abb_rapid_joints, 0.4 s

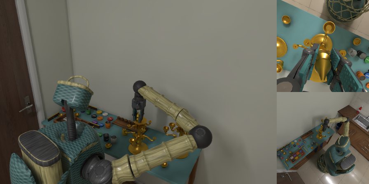R joints 115 39 97 121 -60 -98 -112, 521 -48 313, -1 1 -100, -31 95 1, 26. Torso joints 517. Camera -463 -869 1174, 68 57 -46, 66 -75 4
MoveAbsJ [115.5,38.5,97.1,120.7,-60.4,-98.4,-112.2], vmax, fine, tool0;
g_MoveTo 26.3;
Set_torso [516.6];

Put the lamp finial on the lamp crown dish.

MoveAbsJ [115.1,39.2,96.9,116.9,-61.7,-100.5,-143.2], vmax, fine, tool0;
g_MoveTo 0.0;
